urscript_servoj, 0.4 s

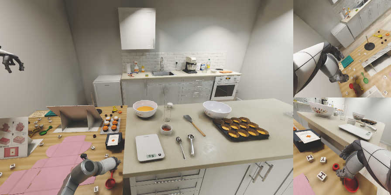R joints -22 44 -1 108 4 -49 89, 448 -591 74, 37 14 -92, 53 -85 8, 46, tips 13 20 134, 26 81 135, 7 82 135, -11 43 71. L joints 104 42 -66 48 -102 80 -152, 803 134 608, 0 0 -100, -100 0 0, 61, tips 12 -12 134, 26 -89 135, 7 -90 135, -11 -43 71. Torso joints 851. Base. Camera -62 -839 779, 91 3 -41, 3 -100 -1
servoj([-0.3837, 0.7728, -0.0141, 1.8864, 0.0612, -0.8516, 1.5544]) # right
rq_move(143) # right
set_thumb([0.013, 0.020, 0.134]) # right
set_index([0.026, 0.081, 0.135]) # right
set_middle([0.007, 0.082, 0.135]) # right
set_ring([-0.011, 0.043, 0.071]) # right
servoj([1.8153, 0.7399, -1.1484, 0.8292, -1.7772, 1.4033, -2.6591]) # left
rq_move(105) # left
set_thumb([0.012, -0.012, 0.134]) # left
set_index([0.026, -0.089, 0.135]) # left
set_middle([0.007, -0.090, 0.135]) # left
set_ring([-0.011, -0.043, 0.071]) # left
set_torso([0.851])
set_base([0.000, 0.000, 0.0000])

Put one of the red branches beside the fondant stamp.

servoj([-0.3326, 0.7439, -0.0373, 1.8053, 0.0422, -0.8184, 1.5421]) # right
rq_move(156) # right
set_thumb([0.014, 0.026, 0.133]) # right
set_index([0.026, 0.079, 0.135]) # right
set_middle([0.007, 0.079, 0.135]) # right
rq_move(104) # left
set_index([0.025, -0.089, 0.135]) # left
set_ring([-0.011, -0.043, 0.072]) # left
set_base([0.000, 0.000, -0.0005])
